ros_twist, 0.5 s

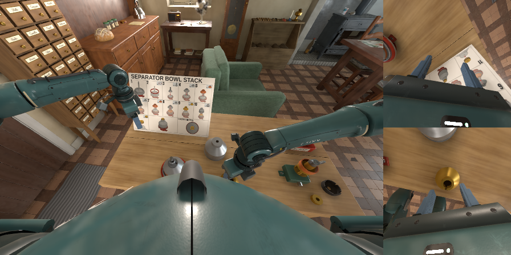R 278 -159 85, 0 0 -100, 36 -93 0, 59. L 498 247 152, 0 0 -100, 85 53 0, 72. Base. Head 0 50. Camera 106 0 570, 64 0 -77, 0 -100 0

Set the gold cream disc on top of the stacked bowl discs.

right_twist: {linear: {x: 0.000, y: -0.002, z: -0.048}, angular: {x: 0.00, y: 0.00, z: 0.00}}
right_gripper: {position: 0.059}
left_twist: {linear: {x: 0.000, y: 0.000, z: 0.000}, angular: {x: 0.00, y: 0.00, z: 0.00}}
left_gripper: {position: 0.072}
cmd_vel: {linear: {x: 0.000, y: 0.000}, angular: {z: 0.000}}
head: {pan: 0.00, tilt: 0.00}
